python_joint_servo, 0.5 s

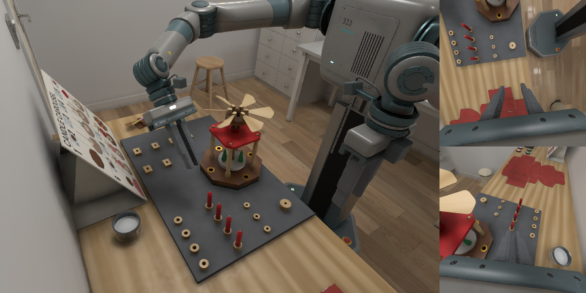R joints 86 21 -96 66 -53 62 -68, 709 15 138, -13 62 -77, 98 20 0, 13. L joints 93 60 -83 118 -85 97 -31, 520 331 224, 1 0 -100, -100 -1 -1, 45. Torso joints 755. Base. Camera 952 495 622, -44 -65 -62, -85 52 6
right.servo_j([1.506, 0.364, -1.682, 1.154, -0.931, 1.086, -1.186])
right.gripper.move(0.013)
left.servo_j([1.627, 1.054, -1.455, 2.063, -1.479, 1.700, -0.548])
left.gripper.move(0.045)
torso.move(0.755)
base.move(0.000, 0.000, 0.000)

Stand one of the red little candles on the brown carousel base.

right.servo_j([1.438, 0.287, -1.669, 1.069, -0.937, 1.094, -1.281])
